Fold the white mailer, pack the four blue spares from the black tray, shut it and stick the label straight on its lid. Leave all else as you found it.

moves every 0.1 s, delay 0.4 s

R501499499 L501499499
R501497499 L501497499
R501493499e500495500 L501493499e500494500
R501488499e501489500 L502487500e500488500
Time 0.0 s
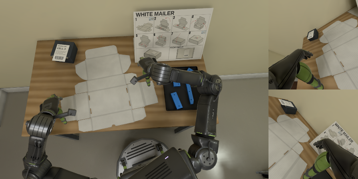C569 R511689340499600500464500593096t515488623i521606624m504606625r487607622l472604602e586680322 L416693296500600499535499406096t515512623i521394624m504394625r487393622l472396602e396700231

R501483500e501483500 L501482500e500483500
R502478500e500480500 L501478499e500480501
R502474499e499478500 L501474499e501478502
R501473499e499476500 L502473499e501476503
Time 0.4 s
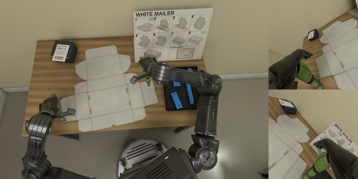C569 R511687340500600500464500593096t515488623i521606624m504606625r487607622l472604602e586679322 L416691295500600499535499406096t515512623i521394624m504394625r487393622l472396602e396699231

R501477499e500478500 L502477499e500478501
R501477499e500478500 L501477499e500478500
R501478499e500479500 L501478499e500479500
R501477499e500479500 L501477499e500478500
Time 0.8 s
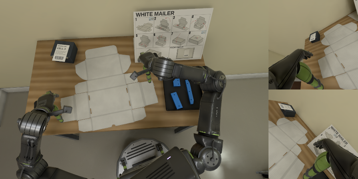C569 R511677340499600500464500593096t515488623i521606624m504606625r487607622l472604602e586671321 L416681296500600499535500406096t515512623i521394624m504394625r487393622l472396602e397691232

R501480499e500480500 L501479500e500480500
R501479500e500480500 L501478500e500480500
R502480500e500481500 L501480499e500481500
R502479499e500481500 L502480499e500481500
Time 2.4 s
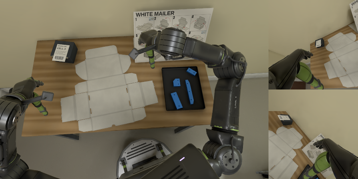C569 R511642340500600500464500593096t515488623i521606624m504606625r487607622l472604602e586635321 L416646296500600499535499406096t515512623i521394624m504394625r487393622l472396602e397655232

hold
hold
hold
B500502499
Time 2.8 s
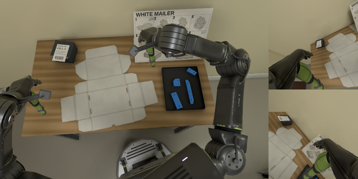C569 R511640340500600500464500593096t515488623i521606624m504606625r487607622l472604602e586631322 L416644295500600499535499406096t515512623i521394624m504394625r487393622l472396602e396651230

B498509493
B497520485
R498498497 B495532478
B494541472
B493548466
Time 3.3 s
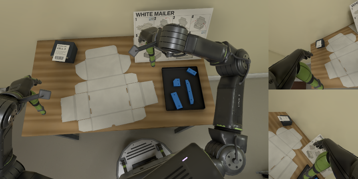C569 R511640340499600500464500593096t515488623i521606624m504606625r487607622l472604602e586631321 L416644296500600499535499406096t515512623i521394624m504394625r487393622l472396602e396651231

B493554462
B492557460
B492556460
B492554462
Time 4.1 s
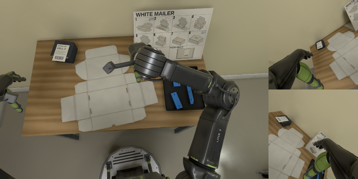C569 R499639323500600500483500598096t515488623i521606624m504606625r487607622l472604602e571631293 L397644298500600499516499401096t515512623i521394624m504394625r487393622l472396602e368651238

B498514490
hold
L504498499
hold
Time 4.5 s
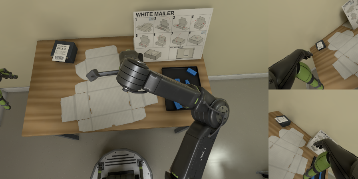C569 R491639317500600500491500600096t515488623i521606624m504606625r487607622l472604602e560631279 L388644301500600499508499400096t515512623i521394624m504394625r487393622l472396602e353651244

hold
hold
hold
hold
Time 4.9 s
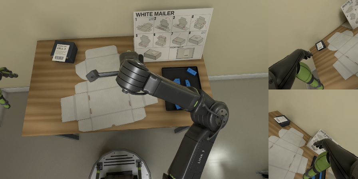C569 R492640317499600500492500600096t515488623i521606624m504606625r487607622l472604602e559631277 L389644302500600499506499400096t515512623i521394624m504394625r487393622l472396602e351651246

hold
hold
hold
R499500498499500501500
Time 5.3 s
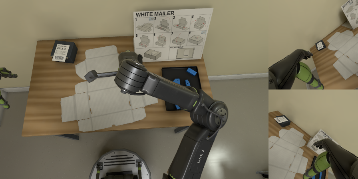C569 R491639316500600500492500600096t515488623i521606624m504606625r487607622l472604602e558631277 L388644301500600499507499400096t515512623i521394624m504394625r487393622l472396602e350651245

R495503498498500503500
R491506497497499506500
R487508496495499509500e500507502
R483510495493500512500e500508502
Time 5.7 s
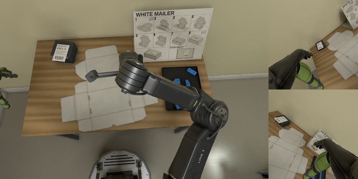C569 R491639317499600500492500600096t515488623i521606624m504606625r487607622l472604602e558631277 L388644301500600499506499400096t515512623i521394624m504394625r487393622l472396602e350651245

R480511494491500514500e499511503
R476512492489500517500e499515504
R472511490486501520500e498515504
R469511487483502522500e498519504
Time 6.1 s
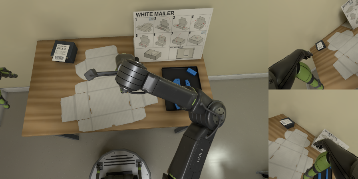C569 R486642315489599494491505599096t515488623i521606624m504606625r487607622l472604602e558633278 L388644301500600499506499400096t515512623i521394624m504394625r487393622l472396602e350651245

R468509485480503524500e498523504
R467505484476505526500e499523503
R467500484472507527500e497523503
R468495484468508529500e497528502
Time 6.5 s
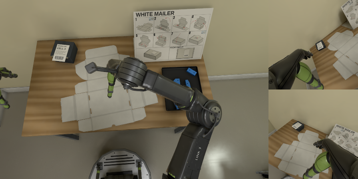C569 R473648311463590475488522597096t515488623i521606624m504606625r487607622l472604602e557639279 L388644301500600499507499400096t515512623i521394624m504394625r487393622l472396602e350651245

R470490487463509530500e497531501
R475484492458510530500e499529499
R481480499453512530500e500531497
R488479508449512529500e498535496
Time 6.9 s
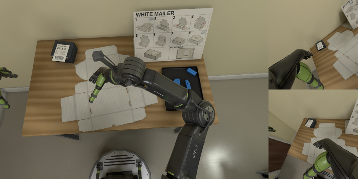C569 R457648304431554452482551584096t515488623i521606624m504606625r487607622l472604602e556648281 L388644301500600499507499400096t515512623i521394624m504394625r487393622l472396602e350651245

R495479518444512529500e497537494
R503484530439512528500e496538492
R511491541435511529500e497538489
R518504550433510529500
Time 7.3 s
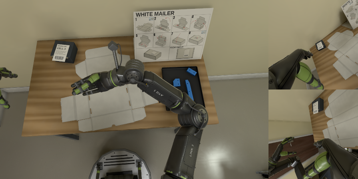C569 R446638302414484452461582542096t515488623i521606624m504606625r487607622l472604602e556661280 L388644301500600499507499400096t515512623i521394624m504394625r487393622l472396602e350651245

R525519558430509529500
R530534560430508530500
R532547558431509530500
R532555550435510529500
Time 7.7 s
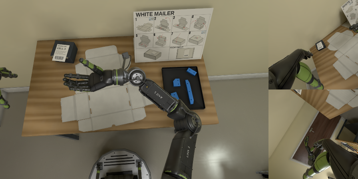C569 R448631320431429512428565476096t515488623i521606624m504606625r487607622l472604602e555677277 L388644301500600499506499400096t515512623i521394624m504394625r487393622l472396602e350651245

R531556541441511528500
R528550532449513527500
R525539524457514524500e496508496
R523525518464516521500e499499502
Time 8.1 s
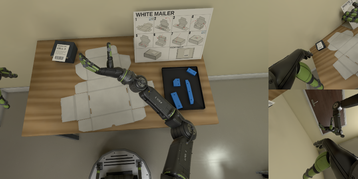C569 R462649348465460585411486457096t515488623i521606624m504606625r487607622l472604602e554692270 L388644301500600499506499400096t515512623i521394624m504394625r487393622l472396602e350651245

R524508514472518519500e498492507
R524495510478519518500e497488510
R525482507485520517500e497484513
R526473503490522517500e497482514
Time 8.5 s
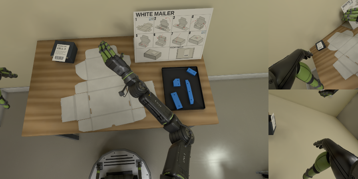C569 R474672363487521597423436503096t515488623i521606624m504606625r487607622l472604602e553698265 L388644301500600499507499400096t515512623i521394624m504394625r487393622l472396602e350651245

R528467500494523518500e497479515
R529464496496523519500e497478514
R530463492499523520500e497478513
R530463487501523520500e497478512
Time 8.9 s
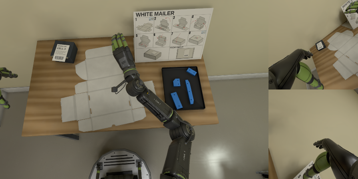C569 R485670367504548588450425543096t515488623i521606624m504606625r487607622l472604602e553694269 L388644301500600499507499400096t515512623i521394624m504394625r487393622l472396602e350651245

R531467485502522520500e497477511
R531471483502522520500e498479509
R532479482500522520500e497480508
R532492483493521518500e497482507
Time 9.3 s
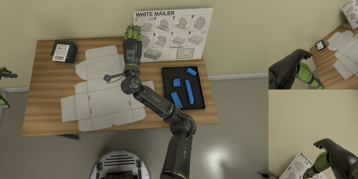C569 R498655364517555581492418557096t515488623i521606624m504606625r487607622l472604602e552685275 L388644301500600499506499400096t515512623i521394624m504394625r487393622l472396602e350651245

R530514487481517512500e499486505
R523535494470507505500
R514544499466497501500
R506545500467489499500
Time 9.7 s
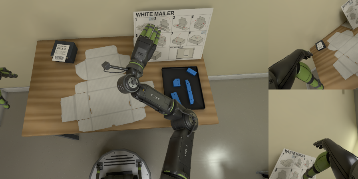C569 R512646357525562574535423553096t515488623i521606624m504606625r487607622l472604602e552676279 L388644301500600499506499400096t515512623i521394624m504394625r487393622l472396602e350651245

R501542498471485499500
R499539496475483501500
R497534495478483502500e499510497
R496530494481483503500e498510497
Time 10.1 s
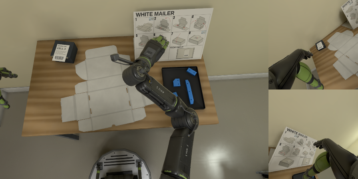C569 R520662354524589539543454578096t515488623i521606624m504606625r487607622l472604602e551673280 L388644301500600499507499400096t515512623i521394624m504394625r487393622l472396602e350651245

R495526494484483504500e499509497
R496522493486484505500
R496519493488486505500
R496515493491487505500
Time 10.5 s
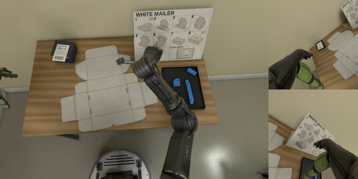C569 R518679351517598509520488597096t515488623i521606624m504606625r487607622l472604602e552677278 L388644301500600499506499400096t515512623i521394624m504394625r487393622l472396602e350651245

R496512494493489505500
R497510495494491505500
R497507496495492504500
R498504496497494503500
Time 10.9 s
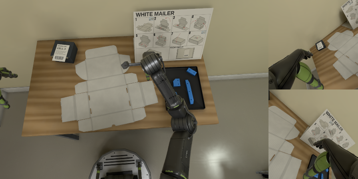C569 R515689348510599492497509600096t515488623i521606624m504606625r487607622l472604602e552680277 L388644301500600499507499400096t515512623i521394624m504394625r487393622l472396602e350651245

R499503497498496502500
R500501498
R500500498500500501500
hold
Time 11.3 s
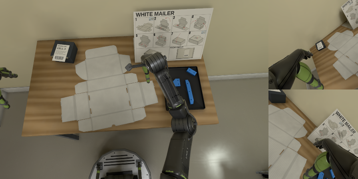C569 R513694346505599484483517597096t515488623i521606624m504606625r487607622l472604602e552682276 L388644301500600499507499400096t515512623i521394624m504394625r487393622l472396602e350651245

R501499499
hold
hold
hold
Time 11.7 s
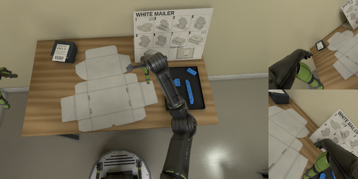C569 R513695345504598483480517596096t515488623i521606624m504606625r487607622l472604602e553682276 L388644301500600499506499400096t515512623i521394624m504394625r487393622l472396602e350651245

R501498498
hold
R502498498
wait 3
R500522499t500511501i500489501m500488500r500488500l500491505 L506519505499499500500t500489501i500511501m500512500r500512500l500509504e495502493
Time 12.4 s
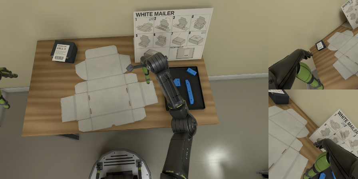C569 R513694345503598483480517596096t515488623i521606624m504606625r487607622l472604602e553682276 L388644301500600499506499400096t515512623i521394624m504394625r487393622l472396602e350651245

R500544499 L512539512497498500500e491503488
R500552499t500513501i500487500m500488500r500489500l501491504 L514547515497497499500t500487501i500513500m500512500r500512500e493503489
R501547500t500512500i500489500m500488500r500488500l501490503 L514546515497497499500t500488500i500511500m500512500r500512500l501507503e498508496
R501542500500499500500t500512500i500488500m500488500r500488500l500491502 L514547514497497500500t500488500i500512500m500512500r500512500l501511503
R500534501t500504500i500498500m500499500r500493500l500495501 L515547514497497500500t500496500i500502500m500501500r500506500l500508503
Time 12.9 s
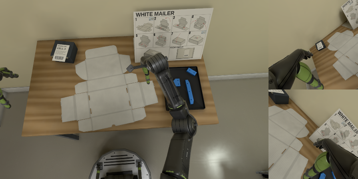C569 R513698345503599483480517596096t515490624i521603625m504604625r488604622l472603603e553684275 L389647302500600499507499400096t515510624i521397625m504396625r487396622l472398603e349651244

R500521500t500515500i500492500m500497500r500496500l500496501 L514548514497497499500t501485499i500508500m500503500r500504500l500506501
Rt500503500i500498500r500498500 L513546514498497499500t500497500i500502500
Rt501514498i500491499m500493499 L513546514498497500500t500487499i500509500m500507500
Rt500496500i500501500m500497500l500499500 L514546514497497500500t499504500i500499500m500503500
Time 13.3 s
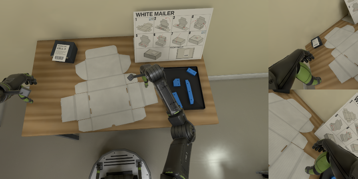C569 R513719345504598483480518596064t515507624i521586625m504586625r488587622l473589609e554693269 L395668309501600493511493401064t515493625i521414625m504414625r488413622l473410608e348655242

R500499499 L514546514497497499500
L514546515498497499500
L511544513498498500500t500503500
L509542510498498500500
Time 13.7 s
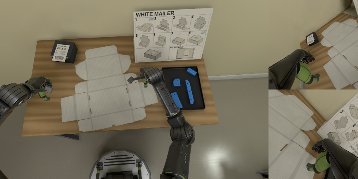C569 R513724346504598483479518596050t515516624i521580625m504583625r488583622l473585610e554695267 L401689315502599489516488402050t515484624i521420626m504417625r488417622l473416609e352664246

L505538506
L501533503
L500519500
hold
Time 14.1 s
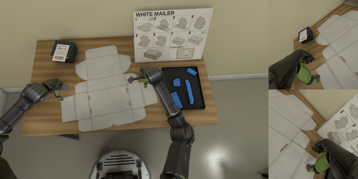C569 R513724346504598483479518596055t515512625i521582625m504582625r488583622l473584609e554695267 L407710321503599484519483403054t515488624i521418625m504418625r488417622l473416609e358673250

hold
R501499499
hold
hold
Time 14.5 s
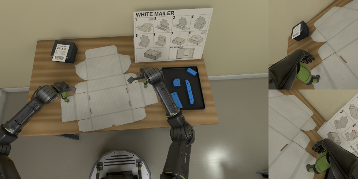C569 R513724346504598483479518596055t515512625i521582625m504582625r488583622l473584609e554695267 L408724323504598483520482404054t515488624i521418625m504418625r488417622l473416609e360679250

L500498499
L500497499
hold
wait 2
R501507499 L501507498
